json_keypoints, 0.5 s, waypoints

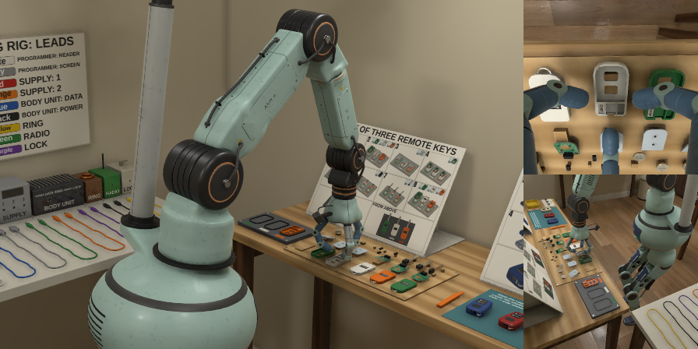R 403 170 25, 0 0 -100, 22 98 0, 47, tips 0 -32 133, 27 16 133, -27 15 132. Base. Camera -509 -1327 770, 40 87 -30, 91 -41 2
{"arm": {"points": [402.8, 170.3, 145.1, 395.7, 138.0, 25.0, 410.2, 203.0, 25.1], "thumb": [0.0, -31.8, 132.9], "index": [26.9, 16.1, 132.8], "middle": [-26.8, 15.3, 132.4]}, "base": [0.0, 0.0, 0.000]}

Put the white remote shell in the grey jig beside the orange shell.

{"arm": {"points": [402.6, 170.7, 127.8, 395.3, 138.3, 7.8, 410.4, 203.0, 7.8], "thumb": [0.0, -32.0, 132.9], "index": [26.9, 16.7, 132.7], "middle": [-26.9, 15.3, 132.3]}, "base": [0.0, -0.1, 0.000]}
